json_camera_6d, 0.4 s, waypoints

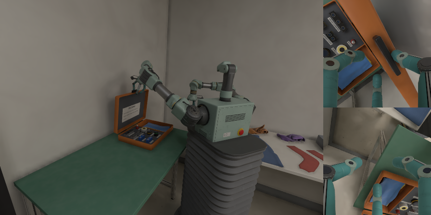R 279 13 1425, -10 95 31, -55 20 -81, 60, tips 0 -37 147, 33 19 147, -33 19 147. L -212 -139 1290, -40 81 42, -81 -53 26, 51, tips 0 36 147, 29 -16 147, -28 -16 146. Base. Camera 622, 4 -96 -28
{"right": {"position": [0.279, 0.013, 1.425], "rotation": [0.826, 0.251, -0.505, -0.555, 0.205, -0.807], "gripper": 0.060, "thumb": [0.000, -0.037, 0.147], "index": [0.033, 0.019, 0.147], "middle": [-0.033, 0.019, 0.147]}, "left": {"position": [-0.212, -0.139, 1.290], "rotation": [-0.438, 0.238, -0.867, -0.805, -0.532, 0.261], "gripper": 0.051, "thumb": [0.000, 0.036, 0.147], "index": [0.029, -0.016, 0.147], "middle": [-0.028, -0.016, 0.146]}, "base": [0.000, 0.000, 0.000]}

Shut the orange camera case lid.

{"right": {"position": [0.279, 0.013, 1.425], "rotation": [0.826, 0.251, -0.504, -0.555, 0.205, -0.807], "gripper": 0.060, "thumb": [0.000, -0.038, 0.147], "index": [0.033, 0.019, 0.147], "middle": [-0.033, 0.019, 0.147]}, "left": {"position": [-0.189, -0.135, 1.280], "rotation": [-0.438, 0.241, -0.866, -0.825, -0.492, 0.280], "gripper": 0.048, "thumb": [0.000, 0.030, 0.146], "index": [0.028, -0.016, 0.147], "middle": [-0.028, -0.016, 0.147]}, "base": [0.000, 0.000, 0.000]}
